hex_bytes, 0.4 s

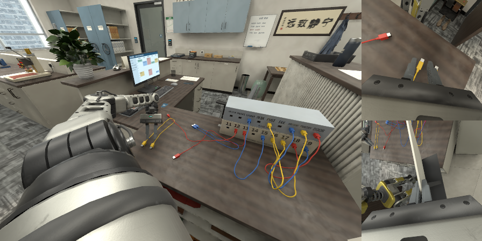R 523 174 -117, -30 82 50, 94 35 0, 4. L -156 439 473, 0 76 -64, -100 0 0, 28. Base. Head 55 35. Camera 502, 0 57 82, 100 0 0

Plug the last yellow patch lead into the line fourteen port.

800800800800800800FFF78D82B862800800800BEE800800800800800
